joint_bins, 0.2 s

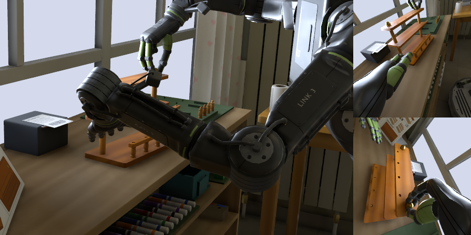R joints 78 78 -72 122 82 -61 16, 431 -273 197, -1 0 -100, 87 50 -1, 8, tips 14 36 124, 24 59 125, 6 60 126, -10 43 56, -22 42 51. L joints 42 30 -30 83 87 -90 -32, 460 131 85, -35 -19 -92, -34 94 -7, 29, tips 56 -104 74, 27 -143 96, 4 -153 102, -18 -147 95, -40 -123 85. Torso joints 394. Base. Camera 372 1247 469, 0 -97 -26, -100 -1 6

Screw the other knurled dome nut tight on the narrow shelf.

137 118 119 147 78 94 228 0 128 128 128 128 128 128 128 128 128 128 128 128 128 128 128 144 109 116 93 122 127 68 77 128 128 128 128 128 128 128 128 128 128 128 128 128 128 128 128 128 128 128
